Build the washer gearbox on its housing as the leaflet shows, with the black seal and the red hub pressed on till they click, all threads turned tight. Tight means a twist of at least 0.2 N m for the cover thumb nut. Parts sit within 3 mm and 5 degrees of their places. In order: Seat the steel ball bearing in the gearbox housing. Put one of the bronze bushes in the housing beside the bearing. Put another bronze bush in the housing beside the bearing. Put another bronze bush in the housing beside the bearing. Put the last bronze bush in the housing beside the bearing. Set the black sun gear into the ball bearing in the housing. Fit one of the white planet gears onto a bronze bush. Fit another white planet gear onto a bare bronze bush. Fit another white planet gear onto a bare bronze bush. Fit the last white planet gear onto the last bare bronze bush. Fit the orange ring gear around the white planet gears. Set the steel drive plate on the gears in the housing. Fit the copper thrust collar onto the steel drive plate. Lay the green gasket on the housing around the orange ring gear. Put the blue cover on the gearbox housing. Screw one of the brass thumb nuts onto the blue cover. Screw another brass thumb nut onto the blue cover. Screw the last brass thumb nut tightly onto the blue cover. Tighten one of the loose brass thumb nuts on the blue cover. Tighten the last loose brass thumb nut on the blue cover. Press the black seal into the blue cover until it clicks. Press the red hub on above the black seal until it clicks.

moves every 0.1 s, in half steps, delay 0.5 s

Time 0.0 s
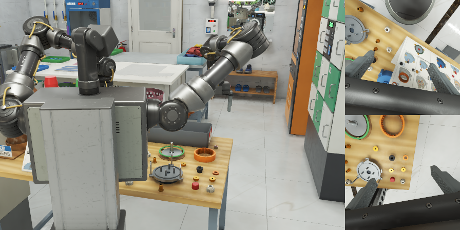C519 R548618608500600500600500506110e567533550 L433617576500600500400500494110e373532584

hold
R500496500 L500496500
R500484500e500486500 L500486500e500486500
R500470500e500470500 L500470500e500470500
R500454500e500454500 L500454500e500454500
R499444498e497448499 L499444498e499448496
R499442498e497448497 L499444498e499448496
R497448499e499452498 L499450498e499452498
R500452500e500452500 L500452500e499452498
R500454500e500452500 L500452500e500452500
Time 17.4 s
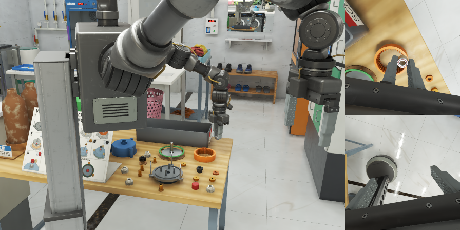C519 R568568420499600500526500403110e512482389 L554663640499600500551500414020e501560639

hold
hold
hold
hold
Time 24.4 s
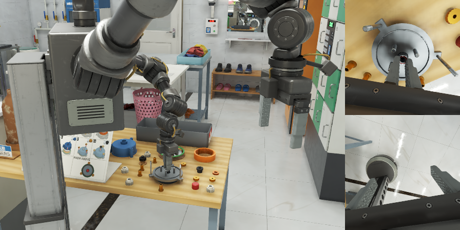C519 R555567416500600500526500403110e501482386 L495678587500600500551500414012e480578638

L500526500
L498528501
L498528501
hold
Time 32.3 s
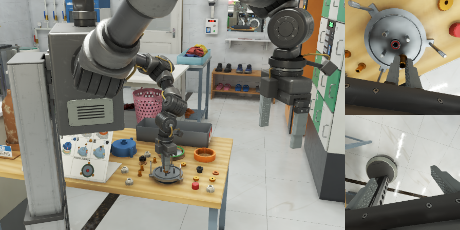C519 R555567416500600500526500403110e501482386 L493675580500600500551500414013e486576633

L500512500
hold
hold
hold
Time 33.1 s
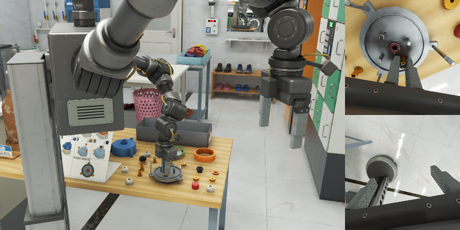C519 R555567416500600500526500403110e501482386 L493680580500600500551500414013e485579632

hold
hold
L500476500
L496450501500502500500
L478422510499508498500
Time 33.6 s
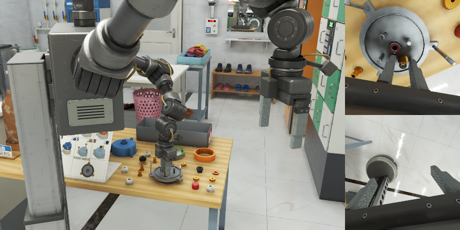C519 R555567416500600500526500403110e501482386 L493680580500600500551500414028e485579633

L451414523500514500500
L422422536500518500500
L403444543500518500500
L394478546500518500500
L395512544500518500500
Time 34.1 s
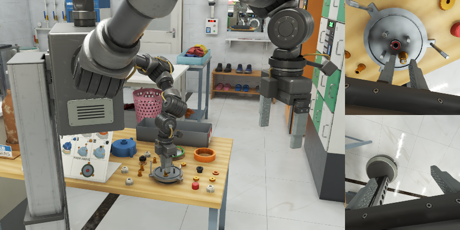C519 R555567416500600500526500403110e501482386 L493674580500600500551500414028e486577633

L418554533501518502500e416540538
L445582523501518502500e423550523
L474580512500514500500
L491558505500508500500
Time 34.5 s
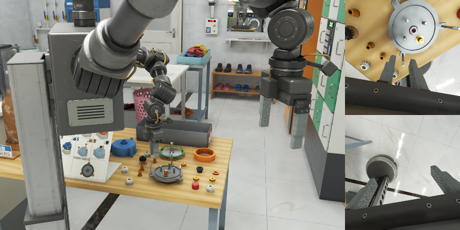C519 R555567416500600500526500403110e501482386 L478661587501600500541499409028e481568642

L500528500
L500510500
hold
hold
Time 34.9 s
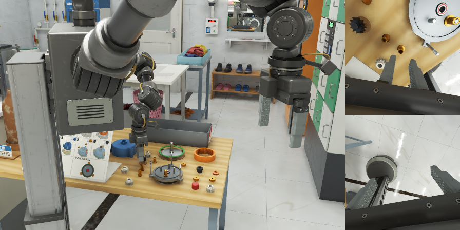C519 R554567416500600500526500403110e501482386 L464672593500600500530500405028e465575650

L500514500
L502530499
L500544500
L502544499
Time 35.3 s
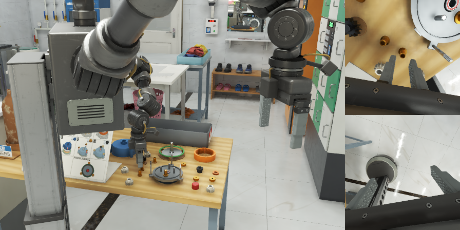C519 R555567416500600500526500403110e501482386 L464677593500600500527500404028e461579650

L500536500
L502524499
hold
L500504500
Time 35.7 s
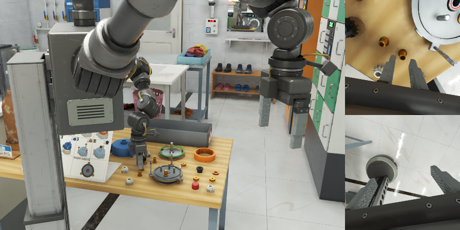C519 R555567416500600500526500403110e501482386 L464681593500600500528500404028e460580650

L500500500
hold
hold
L500500500500500500472
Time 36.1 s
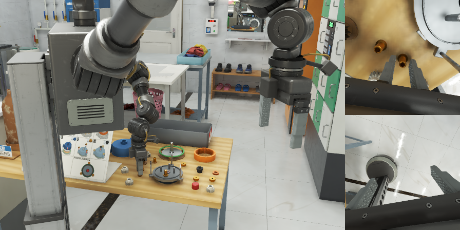C519 R555567416500600500526500403110e501482386 L464687593500600500528500404028e458584648

hold
hold
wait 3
L500488500
L500468500500498500500
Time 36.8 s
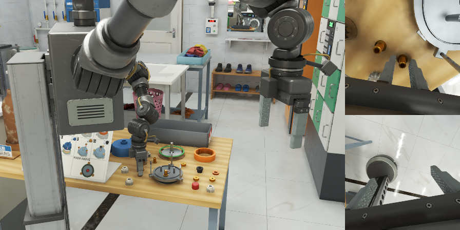C519 R555567416500600500526500403110e501482386 L464687593500600500528500404025e458584648

L504440499500492500500
L508414499500486500500e533452509
L522400496500484500500
L538402494500484500500
L563422491503484501500
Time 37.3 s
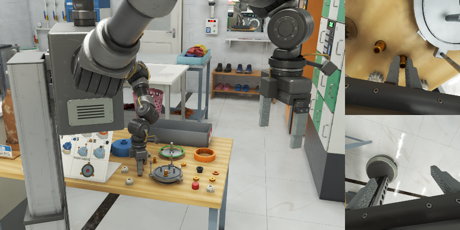C519 R555567416500600500526500403110e501482386 L464687593500600500528500404013e458584648

L585454487503482501500
L593494486501482502500
L587532487500484500500
L563550491500486500500
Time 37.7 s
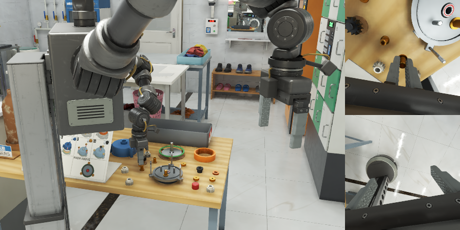C519 R555567416500600500526500403110e501482386 L466672592501600499535499406013e463576650

L532550494e510526481
L510534498499496498500e501516491
L500518500499498498500
hold
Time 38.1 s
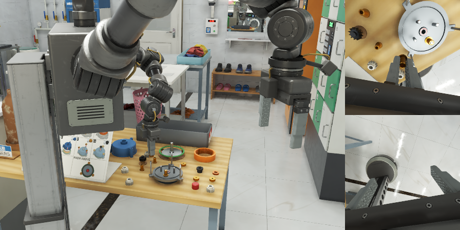C519 R555567416500600500526500403110e501482386 L480662590500600500545500411013e475568646

hold
hold
L500502500
L500504500
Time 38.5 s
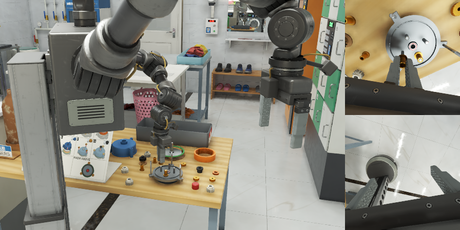C519 R555567416500600500526500403110e501482386 L488671589500600500551500414013e478572642

L500508500
L500510500
L500512500
L500512500
L500514500
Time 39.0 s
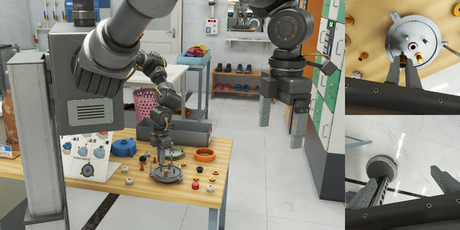C519 R555567416500600500526500403110e501482386 L488672589500600500551500414013e478573642

L500514500
L500512500
L500512500
L500512500
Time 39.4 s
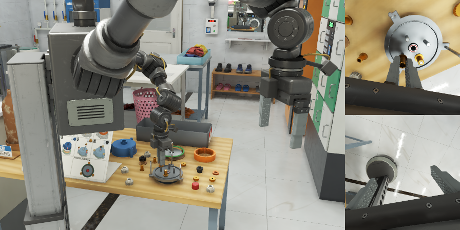C519 R555567416500600500526500403110e501482386 L488673589500600500551500414013e478574642

L500512500
L500512500
L500512500
L500510500
